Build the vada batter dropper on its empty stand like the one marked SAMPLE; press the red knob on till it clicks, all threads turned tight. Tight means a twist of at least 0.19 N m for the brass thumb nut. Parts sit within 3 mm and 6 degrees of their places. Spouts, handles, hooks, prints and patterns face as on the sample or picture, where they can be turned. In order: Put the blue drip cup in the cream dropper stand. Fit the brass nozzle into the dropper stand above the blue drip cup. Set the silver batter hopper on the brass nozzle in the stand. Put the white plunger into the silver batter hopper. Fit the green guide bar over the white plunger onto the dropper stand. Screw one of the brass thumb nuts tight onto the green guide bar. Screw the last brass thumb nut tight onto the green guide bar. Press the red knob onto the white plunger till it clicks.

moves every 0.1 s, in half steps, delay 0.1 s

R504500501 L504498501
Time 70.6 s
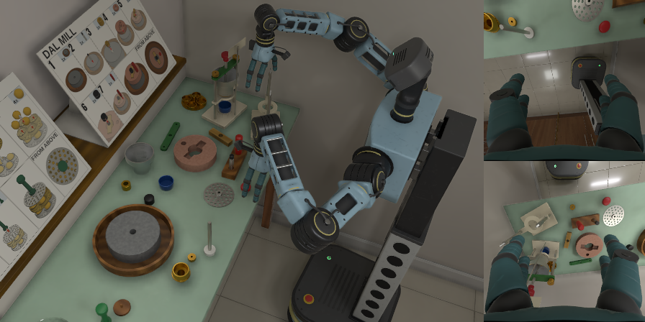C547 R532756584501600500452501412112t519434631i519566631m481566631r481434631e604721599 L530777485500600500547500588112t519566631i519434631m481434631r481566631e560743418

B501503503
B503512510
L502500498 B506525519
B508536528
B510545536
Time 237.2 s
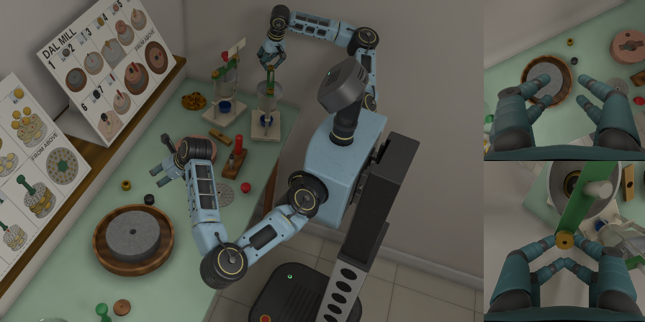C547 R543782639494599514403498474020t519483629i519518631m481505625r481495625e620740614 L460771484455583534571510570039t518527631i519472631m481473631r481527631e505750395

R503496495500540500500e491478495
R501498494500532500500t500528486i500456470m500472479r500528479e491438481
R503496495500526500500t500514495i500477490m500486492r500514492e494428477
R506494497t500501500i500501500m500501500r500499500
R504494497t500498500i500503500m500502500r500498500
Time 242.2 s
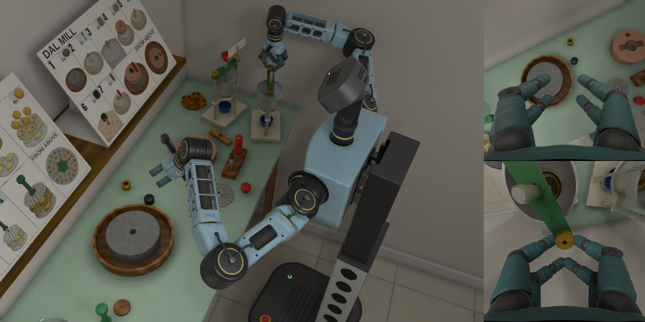C547 R546782638506599514414498550020t519483630i519518631m481505626r481496626e617742615 L460771484455583534571510570039t518527631i519472631m481473631r481527631e505750395

R510498488500588500500
R512498484500620500500
R511498480500642500500
R509498478500654500500
R504498477498658498500
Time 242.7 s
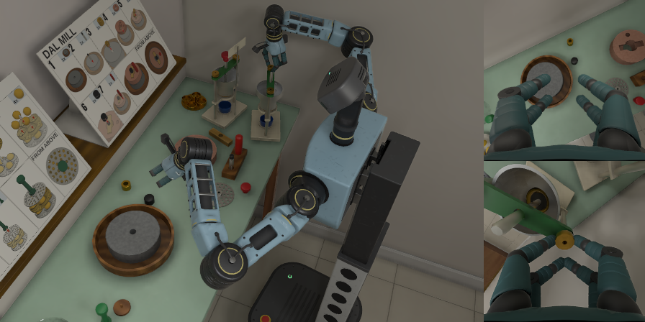C547 R548782635514599507472497596020t519483630i519518631m481505626r481496626e614740615 L460771484455583534571510570039t518527631i519472631m481473631r481527631e505750395

R500498476498660498500e486492498
R494498477498660500500e491490497
R491498479500660500500
R487498482500660500500
R483498484500660500500
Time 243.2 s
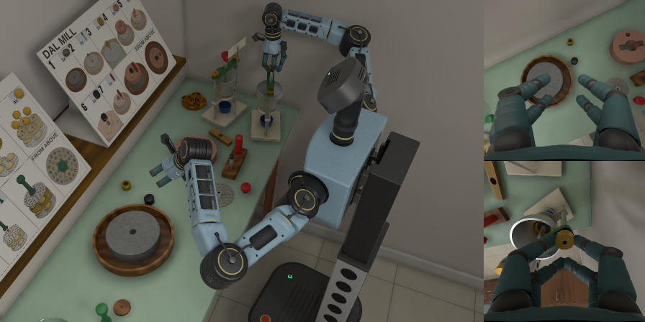C547 R547782631512599491570498571020t519483630i519518631m481505626r481496626e613739614 L460771484455583534571510570039t518527631i519472631m481473631r481527631e505750395

R482498489498662500500
R481498493498662500500e512500500
R480498499498662500500
R480498503500660500500
R483498509500660500500
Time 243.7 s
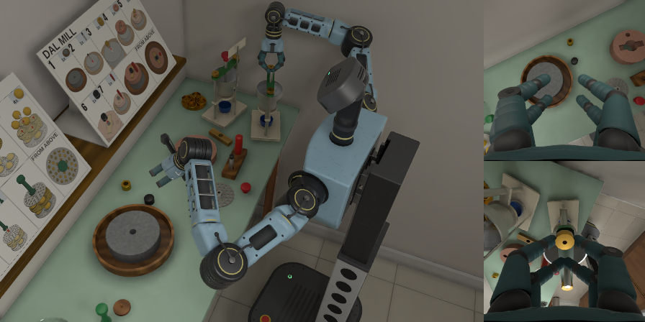C547 R542782630500599485598498482020t519483630i519518631m481505626r481496626e615739614 L460772484455583534571510570039t518527631i519472631m481473631r481527631e505750395

R486498512500660500500
R488498516498660502500e520502499
R493498517498660502500e520496497
R497498519500660502500
R501498520500660500500
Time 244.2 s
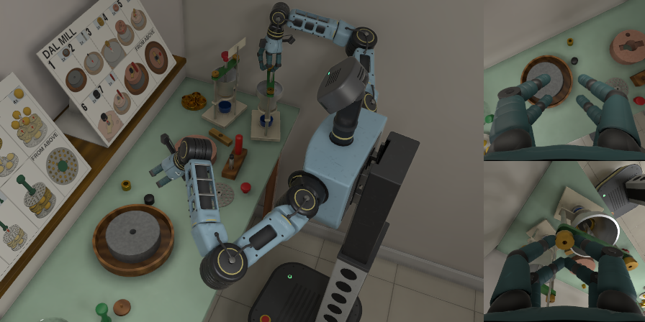C547 R539782634486599495521498402020t519483630i519518631m481505626r481496626e620740614 L460772484455583534571510570039t518527631i519472631m481473631r481527631e505750395

R505498519500662500500
R511498518500662500500
R515498516500662500500
R518498513500660500500t499531482i500453463
R518498509500644500500
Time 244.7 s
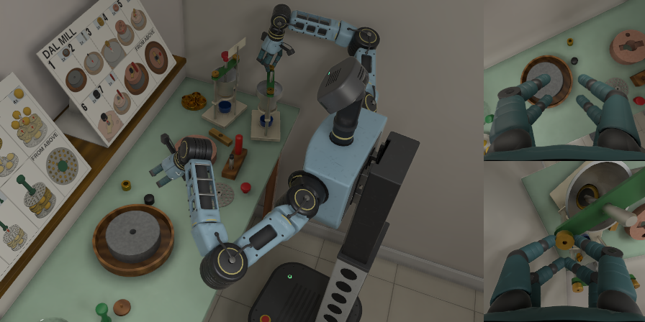C547 R541782638489599510424498435020t519483630i519518631m481505626r481496626e621740614 L460772484455583534571510570039t518527631i519472631m481473631r481527631e505750395

R517498505500624502500t500529485i500455468m500470477r500530477
R512496502500586502500t500514495i500477490m500485492r500515492
R508496501500550500500t501500500i500501500m500501500r500499500
Rt500498500i500503500m500503500r500498500
Rt500496500i500504500m500504500r500496500
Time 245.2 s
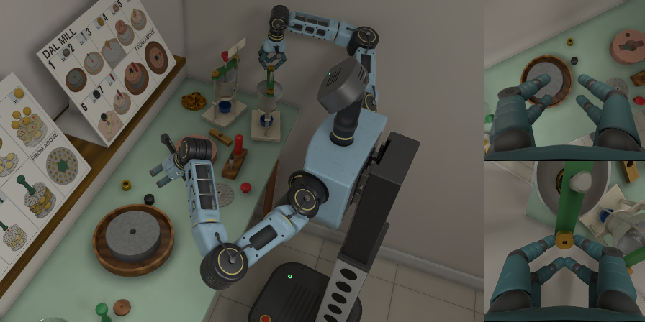C547 R543782639496599515401498487024t519481630i519521631m481507627r481493627e619739614 L460771484455583534571510570039t518527631i519472631m481473631r481527631e505750395

Rt500493500i500506500m500512502r500488502
R502498498t500492500m500514503r500486503
Rt500496500i500502500m500513503r500486503
Rt500500501m500509503
Rm500506502r500494502
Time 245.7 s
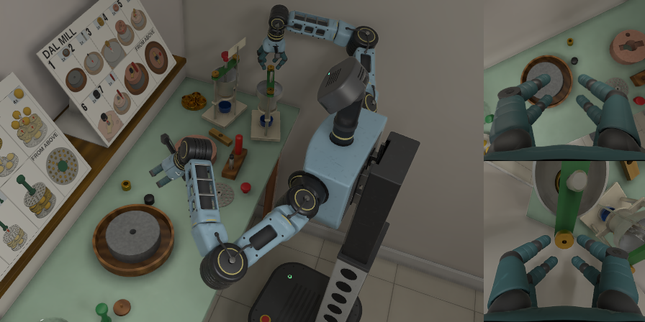C547 R543782639496599515401498488037t519473630i519526631m481520630r481480630e619739614 L460772484455583534571510570039t518527631i519472631m481473631r481527631e505750395

R500498498500480500500
R495498497502450500500
R491496493502410500500
R486496490500376502500r500499500
R486496486500354500500
